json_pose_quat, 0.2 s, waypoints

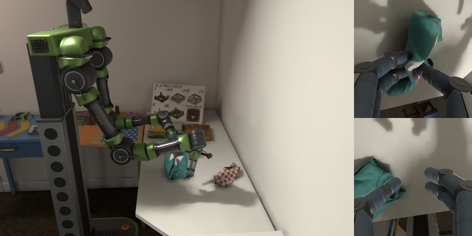R 560 -176 110, -15 10 -98, -26 -96 -6, 33, tips 0 -26 146, 12 25 147, -12 25 147. L 489 15 90, 16 -49 -86, 28 -81 51, 0, tips 0 6 141, 12 -10 144, -12 -8 144. Base. Camera 427 -1431 914, 5 92 -38, 100 -5 0
{"right": {"position": [0.560, -0.176, 0.110], "rotation": [0.041, -0.987, 0.128, 0.083], "gripper": 0.033, "thumb": [0.000, -0.026, 0.146], "index": [0.012, 0.025, 0.147], "middle": [-0.012, 0.025, 0.147]}, "left": {"position": [0.489, 0.015, 0.090], "rotation": [0.262, 0.951, 0.158, 0.041], "gripper": 0.000, "thumb": [0.000, 0.006, 0.141], "index": [0.012, -0.010, 0.144], "middle": [-0.012, -0.008, 0.144]}, "base": [0.000, 0.000, 0.000]}

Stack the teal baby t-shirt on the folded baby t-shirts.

{"right": {"thumb": [0.000, -0.025, 0.146], "middle": [-0.012, 0.024, 0.147]}, "left": {"position": [0.493, 0.011, 0.124], "rotation": [0.313, 0.934, 0.165, 0.051], "thumb": [0.000, -0.012, 0.131], "index": [0.012, 0.008, 0.136], "middle": [-0.012, 0.007, 0.137]}}
